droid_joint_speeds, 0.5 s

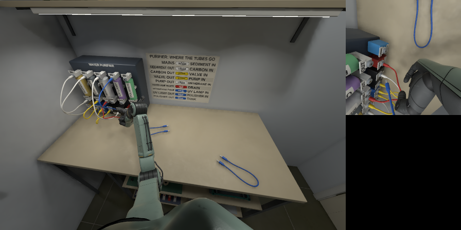R joints 40 33 101 31 -97 145, 697 -330 158, 98 14 -12, -12 -6 -99, 16, tips 22 32 129, 23 81 131, 8 52 89, -14 48 80. Torso joints 504. Base. Head -54 43. Camera 79 -67 690, 43 -59 -68, -81 -59 0

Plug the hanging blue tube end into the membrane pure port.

[0.00, -0.15, 0.00, 0.02, 0.12, -0.07, 0.86, 0.000, 0.000, 0.000, 0.000, 0.000, 0.000, 0.000, 0.000, 0.000, 0.000, 0.000, 0.000, 0.000, 0.000, 0.000, 0.000, 0.00, 0.00]
